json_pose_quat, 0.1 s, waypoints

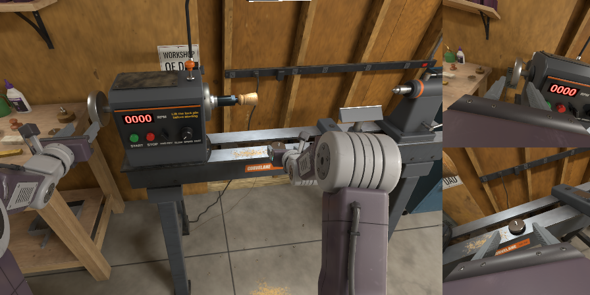R 634 -309 58, 87 -15 -47, -17 -98 0, 82. L 609 304 227, 98 0 -17, 0 -100 0, 56. Camera 26 -11 612, 76 -10 -65, -13 -99 0
{"right": {"position": [0.634, -0.309, 0.058], "rotation": [0.046, 0.854, -0.075, 0.513], "gripper": 0.082}, "left": {"position": [0.609, 0.304, 0.227], "rotation": [0.000, 0.766, -0.001, 0.643], "gripper": 0.056}}

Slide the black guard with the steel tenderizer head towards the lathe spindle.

{"right": {"position": [0.639, -0.310, 0.055], "gripper": 0.078}, "left": {"position": [0.609, 0.304, 0.226]}}
